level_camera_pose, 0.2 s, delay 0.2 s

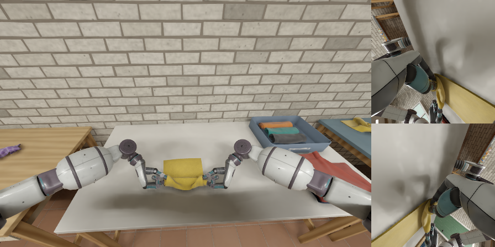R 108 664 368, -92 39 8, 10 44 -89, 0, tips 19 48 153, 25 69 154, 9 55 84. L -111 663 366, 92 39 8, 10 -43 90, 0, tips 17 -47 153, 26 -65 155, 9 -55 84. Base. Head 0 38. Camera 1503, 0 62 79, 100 0 0
R527666342408539508510544411000t500500500i500500500m500500500 L472666342592539508510457590000t500500500i500500500m500500500 B500500500 E500500

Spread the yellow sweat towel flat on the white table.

R527668340409540508511543410000t502503499i500498500 L472668339591540508511457590000t505496499i500503499m500500499
